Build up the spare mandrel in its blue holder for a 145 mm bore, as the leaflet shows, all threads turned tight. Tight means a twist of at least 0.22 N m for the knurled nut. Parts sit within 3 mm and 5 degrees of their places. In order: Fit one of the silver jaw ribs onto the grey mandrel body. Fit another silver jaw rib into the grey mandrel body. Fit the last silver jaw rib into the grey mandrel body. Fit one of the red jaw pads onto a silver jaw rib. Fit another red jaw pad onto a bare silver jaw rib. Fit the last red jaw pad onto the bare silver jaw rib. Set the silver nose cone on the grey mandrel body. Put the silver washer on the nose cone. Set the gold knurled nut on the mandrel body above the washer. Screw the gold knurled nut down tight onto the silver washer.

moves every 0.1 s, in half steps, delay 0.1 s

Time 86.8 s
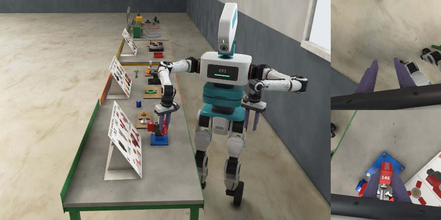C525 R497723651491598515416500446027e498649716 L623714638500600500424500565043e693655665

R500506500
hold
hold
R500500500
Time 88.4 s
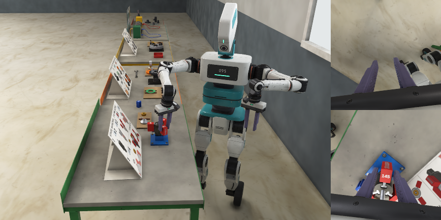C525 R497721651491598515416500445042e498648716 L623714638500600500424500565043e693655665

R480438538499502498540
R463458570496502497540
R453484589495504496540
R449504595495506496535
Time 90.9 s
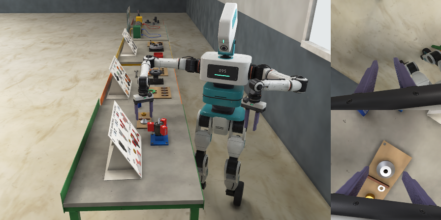C525 R463738716500600500409500458090e470659790 L623714638500600500424500565043e693655665

R500520500
R500510500
R500506500500500500460
R500504500500500500460
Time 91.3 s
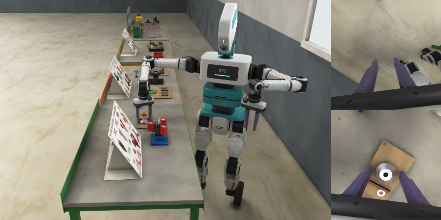C525 R463744716500600500409500458074e469659789 L623714638500600500424500565043e693655665

R500502500500500500460
R500502500500500500490
R500502500500500500490
R500502500500500500490
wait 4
R500490500
R501476497
R503448489
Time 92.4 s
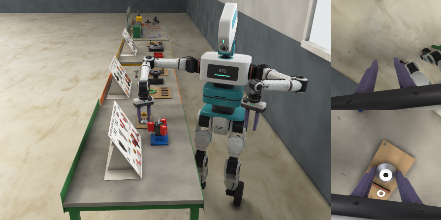C525 R463743716500600500409500458055e469659789 L623714638500600500424500565043e693655665

R512428480500498500500e501482488
R524424455500494500500e496472463
R534428432500488500500e495464437
R540434419500484500500
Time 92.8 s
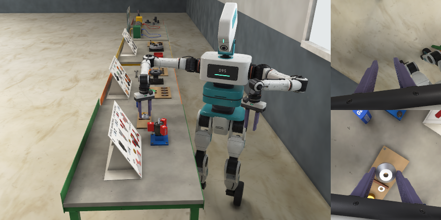C525 R466730711500600500410500456055e469656786 L623714638500600500424500565043e693655665

R542438414500482500500
R542442414500482500500
R544442413500480500500
R544440413498480501500
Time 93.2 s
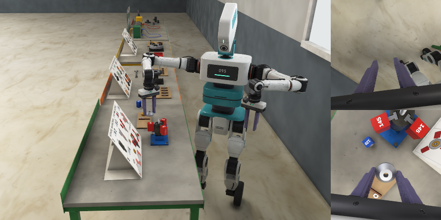C525 R475716693500600501417501445055e470648767 L623714638500600500424500565043e693655664

R542440414498482501500
R542440414498484501500
R542448418498484501500
R535476431497488499500
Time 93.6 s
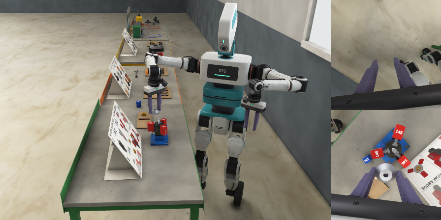C525 R485704673500600501425501434055e476641747 L623714638500600500424500565043e693655664

R524508451
R511524474500498500500
R502524492
R500514500
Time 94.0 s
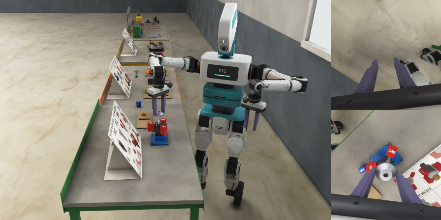C525 R490703662500600501429501429055e482640736 L623714638500600500424500565043e693655664

hold
hold
hold
R501500502
R501502502498500501500
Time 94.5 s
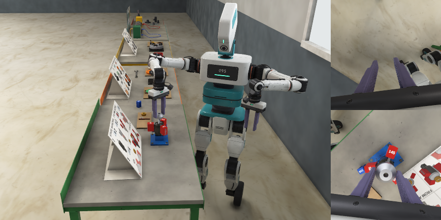C525 R490705662500600500429501429055e482641736 L623714638500600500424500565043e693655665

R500506500
R500508500
R500510500
R500508500
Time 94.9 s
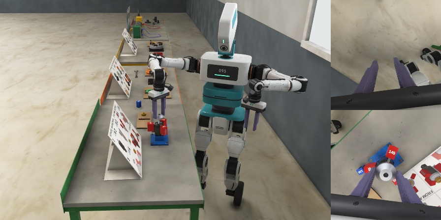C525 R490707662500600500429500429055e482641737 L623714638500600500424500565043e693655665

R498508501
R500508500
R501510502
R501508502
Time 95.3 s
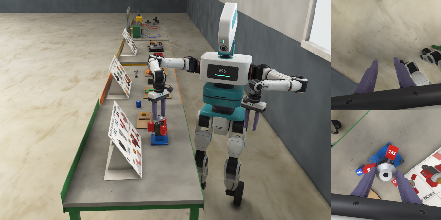C525 R490709662500600500429500429055e481642737 L623714638500600500424500565043e693655665

R500508500
R500508500
R500508500
R500508500
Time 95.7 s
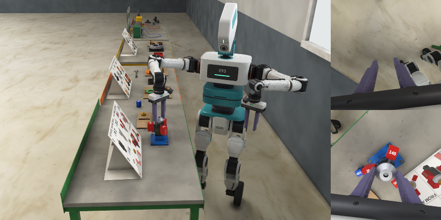C525 R490712662500600500429500429055e481643737 L623714638500600500424500565043e693655665

R500508500e502496499
R500508500
R500508500
R501508502
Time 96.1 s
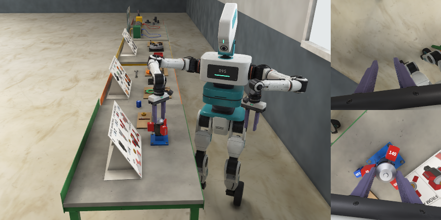C525 R490714662500600500429500429055e481643737 L623714638500600500424500565043e693655665

R501508502
R500508500
R500508500
R500508500
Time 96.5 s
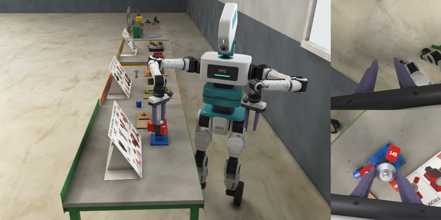C525 R490716662500600500429500429055e481644737 L623714638500600500424500565043e693655665

hold
hold
R500498500
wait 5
R500500500500500500516
hold
hold
hold
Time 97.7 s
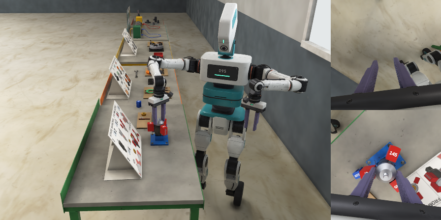C525 R490717662500600500429500429055e481645737 L623714638500600500424500565043e693655665

hold
hold
R500494500
R500482500
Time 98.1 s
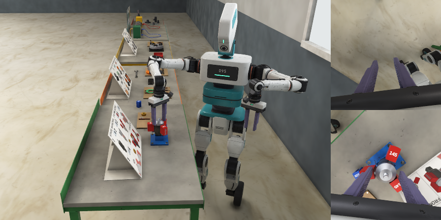C525 R490717662500600500429500429071e481645737 L623714638500600500424500565043e693655665

R500458500
R499432503
R489434526500504500483
R471464564500512500500
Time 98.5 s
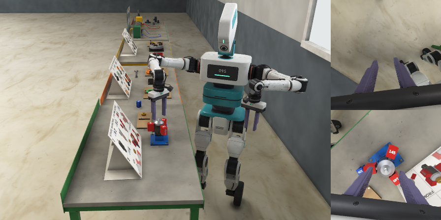C525 R490706663500600499429500429071e481641737 L623714638500600500424500565043e693655665

R457500589500520500500
R453526598502528499500
R454538600502532499500
R453540603502534499500
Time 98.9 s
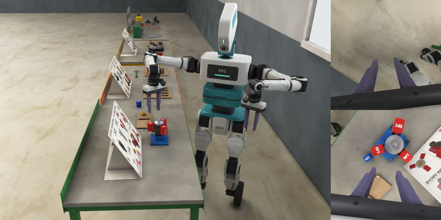C525 R481707682500600499418499443054e474642755 L623714638499600500424500565043e693655665

R453540603502536499500
R454540600502538499500
R454540600502536499500
R454540600503534501500
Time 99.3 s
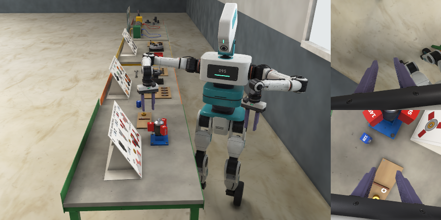C525 R470716705500600499405500468054e469650778 L623714638499600500424500565043e693655665

R454540600503532501500
R454540600502530499500
R460546585502524499500
R471558561503514501500
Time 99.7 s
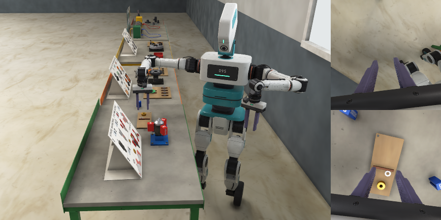C525 R460725727500600499400500491054e472660799 L623714638499600500424500565043e693655665

R483558536501506502500
R492544515500502500500
R499526503
hold
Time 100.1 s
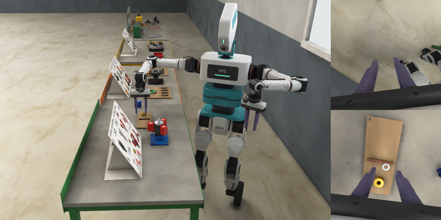C525 R457736733501600500400501496054e475664806 L623714638499600500424500565043e693655665

hold
hold
R500508500
R499518498500500500484
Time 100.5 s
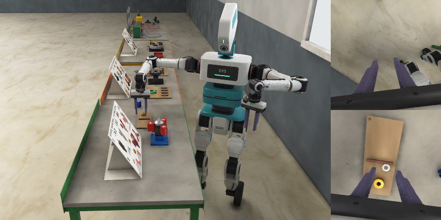C525 R457736733500600500400500496054e474663806 L623714638500600500424500565043e693655665

R500532500
R500540500
R500532500
R500518500
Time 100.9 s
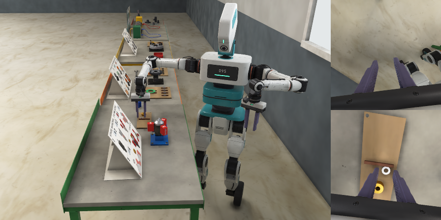C525 R457744733500600500400500496038e474663805 L623714638500600500424500565043e693655665

R499508498
R499506498
R500504500
R501504502500500500482
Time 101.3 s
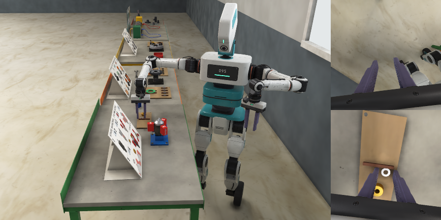C525 R457745733500600500400500496038e474663805 L623714638499600500424500565043e693655665

hold
hold
hold
hold
R500504500500500500494
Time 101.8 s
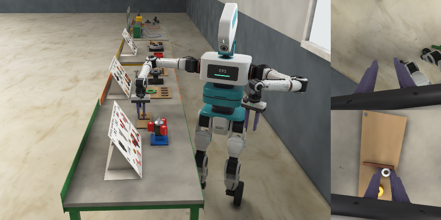C525 R457745733500600500400500496023e474663805 L623714638499600500424500565043e693655665

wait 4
R500492500
R501476497
R505450488
R512432475500496500500
